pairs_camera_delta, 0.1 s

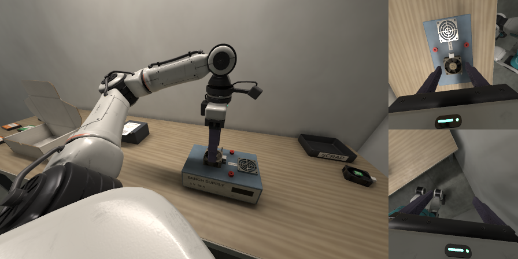R 449 161 -87, 0 86 50, 58 41 -70, 128. L 66 65 426, 1 86 51, -27 49 -83, 76. Base. Head 54 30. Camera 400, 0 -86 -50

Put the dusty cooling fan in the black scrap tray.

R: position x=+0 y=+0 z=+0 | L: position x=-1 y=+20 z=+12 rotation rx=+0.0 ry=-0.2 rz=+0.2 | base forward=+0 left=+0 turn_left=+0.0
